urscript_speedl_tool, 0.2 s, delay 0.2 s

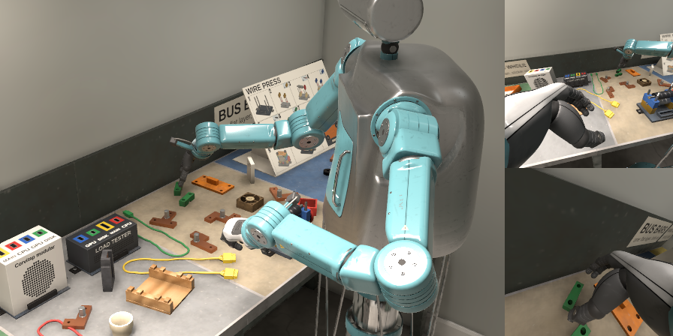R -199 948 1867, -37 93 1, 2 0 100, 76, tips 15 2 125, 24 92 126, 7 93 125. L 8 810 1263, 27 82 51, 88 0 -47, 44, tips 15 -17 125, 23 -77 126, 6 -76 126. Base. Camera 1002, 1 44 90, 100 -1 0

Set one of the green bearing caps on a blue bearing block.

speedl(in_tool([-0.001, -0.001, 0.057, 0.00, 0.00, 0.00]), a=5) # right
rq_move(54) # right
set_thumb([0.000, 0.000, 0.000]) # right
set_index([0.000, 0.000, 0.000]) # right
set_middle([0.000, 0.000, 0.000]) # right
speedl(in_tool([0.000, 0.000, 0.000, 0.00, 0.00, 0.00]), a=5) # left
rq_move(137) # left
set_thumb([0.000, 0.000, 0.000]) # left
set_index([0.000, 0.000, 0.000]) # left
set_middle([0.000, 0.000, 0.000]) # left
set_base([0.000, 0.000, 0.00])
